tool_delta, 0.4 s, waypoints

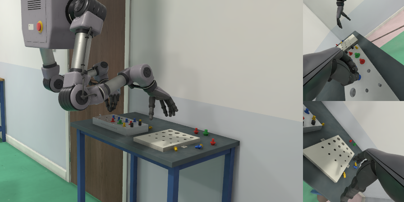R 48 342 1489, 13 98 -13, 68 1 74, 96, tips 15 -12 123, 26 105 124, 5 106 125, -16 106 122, -40 102 103. L -225 405 1913, 6 100 -6, -68 9 73, 7, tips 15 -34 124, 21 -56 125, 5 -56 125, -12 -43 55, -28 -40 51. Base. Camera 500, 1 18 98, 100 -3 0

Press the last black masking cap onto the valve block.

L510550502500498481493t503481493i499510496m500509496r500500500l500500500 B500500500
